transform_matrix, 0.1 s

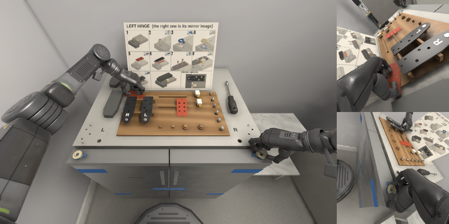R 331 -330 -3, -4 4 -100, 66 75 0, 14, tips 17 26 107, 17 66 108, 6 45 63, -10 43 55, -22 41 51. L 630 167 8, 0 -2 -100, 0 100 -2, 15, tips 17 -26 107, 17 -68 108, 6 -44 74, -10 -40 66, -22 -39 60. Base. Head 0 43. Camera 130 -2 464, 65 0 -76, 0 -100 0
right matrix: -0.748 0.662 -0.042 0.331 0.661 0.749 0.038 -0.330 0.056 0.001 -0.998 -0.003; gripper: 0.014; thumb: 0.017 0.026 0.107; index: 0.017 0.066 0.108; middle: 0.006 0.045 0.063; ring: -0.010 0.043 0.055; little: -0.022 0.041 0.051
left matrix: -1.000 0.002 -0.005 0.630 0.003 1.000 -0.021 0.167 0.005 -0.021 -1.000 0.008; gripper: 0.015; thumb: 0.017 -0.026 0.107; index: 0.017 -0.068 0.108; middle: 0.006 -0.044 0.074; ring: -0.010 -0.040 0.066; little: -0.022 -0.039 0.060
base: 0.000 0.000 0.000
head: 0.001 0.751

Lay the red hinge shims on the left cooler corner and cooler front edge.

right matrix: -0.748 0.662 -0.041 0.331 0.661 0.749 0.038 -0.330 0.056 0.002 -0.998 -0.003; gripper: 0.000; thumb: 0.017 0.032 0.104; index: 0.018 0.060 0.105; ring: -0.010 0.044 0.055
left matrix: -1.000 0.002 -0.005 0.629 0.002 1.000 -0.020 0.167 0.005 -0.020 -1.000 0.013; thumb: 0.017 -0.025 0.107; ring: -0.010 -0.040 0.067; little: -0.021 -0.039 0.060
